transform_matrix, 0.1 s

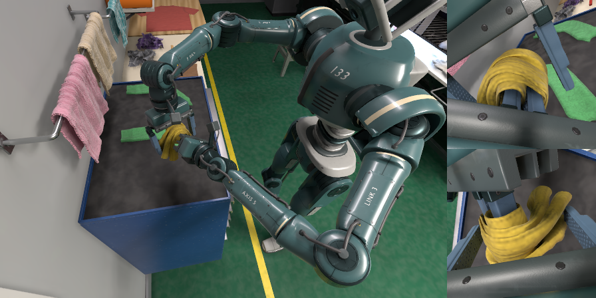R 545 35 1116, -8 15 -98, 86 51 1, 110. L 540 14 1128, 51 -84 -16, -67 -27 -69, 4. Base. Camera 506 489 1639, -14 -60 -79, -98 18 4
right matrix: -0.501 0.862 -0.081 0.545 0.848 0.507 0.154 0.035 0.173 0.009 -0.985 1.116; gripper: 0.110
left matrix: -0.538 -0.670 0.511 0.540 -0.462 -0.272 -0.844 0.014 0.705 -0.690 -0.163 1.128; gripper: 0.004
base: 0.000 0.000 0.000

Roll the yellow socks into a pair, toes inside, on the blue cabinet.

right matrix: -0.501 0.862 -0.081 0.545 0.848 0.508 0.154 0.035 0.173 0.009 -0.985 1.116; gripper: 0.106
left matrix: -0.539 -0.669 0.511 0.540 -0.462 -0.273 -0.844 0.014 0.704 -0.691 -0.162 1.128
